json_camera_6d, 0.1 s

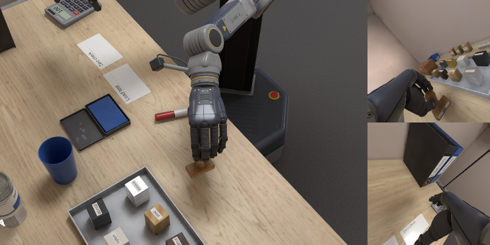R -263 -298 1175, 6 70 71, -89 -29 36, 96, tips 15 -12 123, 21 106 124, 4 106 125, -13 107 122, -28 104 102. L 33 62 1016, 2 91 42, -1 -42 91, 23, tips 15 -26 124, 21 -62 126, 3 -65 125, -12 -58 122, -28 -60 109. Camera 952, -1 -60 -80
{"right": {"position": [-0.263, -0.298, 1.175], "rotation": [-0.454, 0.650, -0.610, -0.889, -0.286, 0.357], "gripper": 0.096, "thumb": [0.015, -0.012, 0.123], "index": [0.021, 0.106, 0.124], "middle": [0.004, 0.106, 0.125], "ring": [-0.013, 0.107, 0.122], "little": [-0.028, 0.104, 0.102]}, "left": {"position": [0.033, 0.062, 1.016], "rotation": [-1.000, 0.020, 0.001, -0.008, -0.417, 0.909], "gripper": 0.023, "thumb": [0.015, -0.026, 0.124], "index": [0.021, -0.062, 0.126], "middle": [0.003, -0.065, 0.125], "ring": [-0.012, -0.058, 0.122], "little": [-0.028, -0.060, 0.109]}}

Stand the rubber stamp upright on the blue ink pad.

{"right": {"position": [-0.263, -0.298, 1.176], "rotation": [-0.454, 0.649, -0.611, -0.889, -0.286, 0.356], "gripper": 0.096, "thumb": [0.015, -0.012, 0.123], "index": [0.021, 0.106, 0.124], "middle": [0.004, 0.106, 0.125], "ring": [-0.013, 0.107, 0.122], "little": [-0.028, 0.104, 0.102]}, "left": {"position": [0.006, 0.039, 1.022], "rotation": [-0.990, -0.103, 0.094, 0.129, -0.413, 0.902], "gripper": 0.008, "thumb": [0.017, -0.045, 0.119], "index": [0.021, -0.051, 0.122], "middle": [0.004, -0.059, 0.123], "ring": [-0.012, -0.059, 0.122], "little": [-0.028, -0.060, 0.109]}}
